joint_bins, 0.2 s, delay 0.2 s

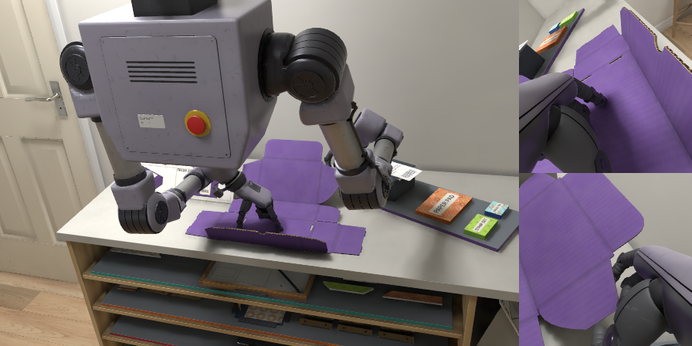R joints 18 12 74 -140 72 139, 534 -166 85, -13 10 -99, 80 60 -5, 27, tips 15 17 108, 24 75 110, 5 43 74, -11 40 66, -27 37 59. L joints -6 -7 89 -150 79 95, 345 24 12, -1 0 -100, -18 98 0, 73, tips 15 13 122, 26 -107 124, 5 -44 74, -11 -40 66, -27 -37 60. Torso joints 634. Base. Camera -794 -418 829, 83 31 -47, 31 -95 -9

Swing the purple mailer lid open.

112 140 146 163 130 109 70 128 128 128 128 128 128 128 128 128 128 128 128 128 128 128 128 128 128 128 128 128 156 128 128 128 128 128 128 128 128 128 128 128 128 128 128 128 128 128 128 128
